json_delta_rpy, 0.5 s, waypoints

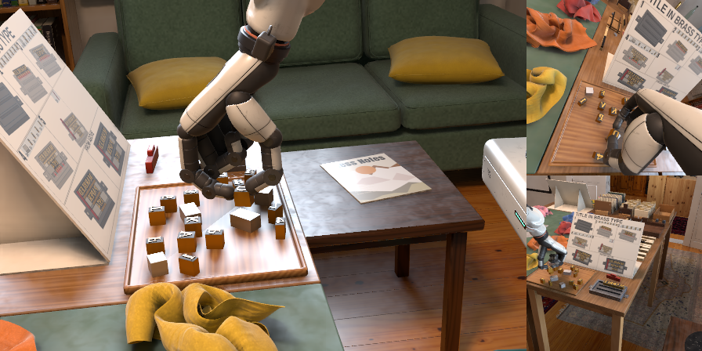R 564 131 63, -24 7 -97, 94 -24 -24, 5, tips 25 47 155, 25 85 157, 9 62 91, -14 58 82, -30 59 74. Camera 503 997 474, 4 -91 -40, -100 -2 -5

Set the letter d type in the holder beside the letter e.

{"arm": {"position": {"x": 41.8, "y": -113.3, "z": 0.5}, "rotation": {"roll": 2.0, "pitch": 4.8, "yaw": 10.0}, "grip": 0.00, "thumb": {"thumb_x": 0.8, "thumb_y": 7.9, "thumb_z": -3.1}, "index": {"index_x": 1.0, "index_y": -7.7, "index_z": -3.6}, "middle": {"middle_x": 0.0, "middle_y": 0.8, "middle_z": -1.5}, "ring": {"ring_x": -0.4, "ring_y": 2.2, "ring_z": -2.0}, "little": {"little_x": -0.3, "little_y": 1.4, "little_z": -1.8}}}
